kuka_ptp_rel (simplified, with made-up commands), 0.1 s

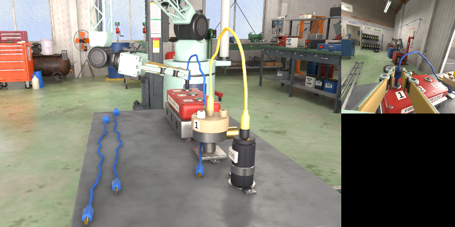R joints 50 54 125 65 81 1, 562 -163 177, 42 89 -17, 91 -42 0, 22. Torso joints 146. Camera 1737 -433 331, -95 18 -25, 19 98 -1

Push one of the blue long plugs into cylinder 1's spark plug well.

PTP_REL {A1 0.03, A2 0.28, A3 -0.04, A4 0.01, A5 -0.09, A6 -0.23}
GRIP(0.9)
